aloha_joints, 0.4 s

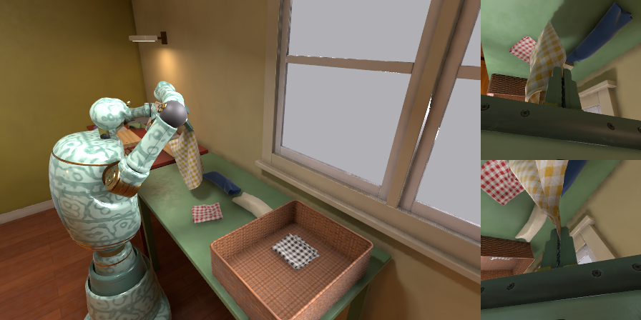R joints 152 20 -100 101 -103 106 -95, 453 -53 425, 48 -5 -87, 58 77 28, 2. L joints 109 58 -74 129 126 -87 24, 424 138 292, 29 -47 -84, 94 29 16, 2. Torso joints 284. Base. Camera -72 -1158 819, 54 72 -43, 80 -60 0
[1.906, 1.020, -1.291, 2.257, 2.203, -1.517, 0.422, 0.02, 2.655, 0.342, -1.745, 1.757, -1.789, 1.845, -1.663, 0.02, 0.284, 0.000, 0.000, 0.000]

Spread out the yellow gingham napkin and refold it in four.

[2.028, 1.039, -1.312, 2.218, 2.416, -1.739, 0.388, 0.00, 2.581, 0.391, -1.658, 1.805, -1.732, 1.815, -1.391, 0.00, 0.284, 0.000, 0.000, 0.000]
